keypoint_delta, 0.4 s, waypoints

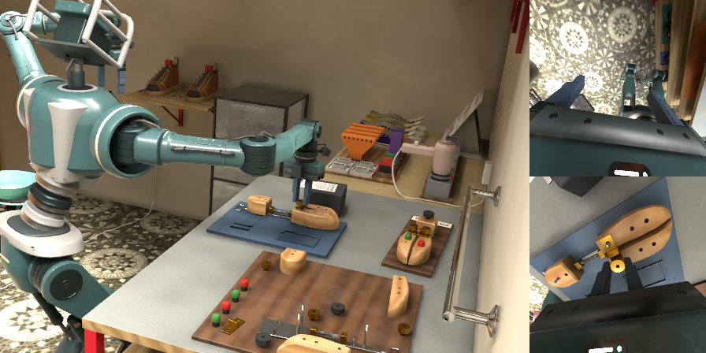R 152 638 1682, 0 100 0, 82 0 -57, 24. L -473 412 2006, 0 100 0, 70 0 -72, 110. Base. Camera 728, 2 32 95, 100 -7 0

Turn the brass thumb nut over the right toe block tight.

R500500500532500513467500486 L500500500
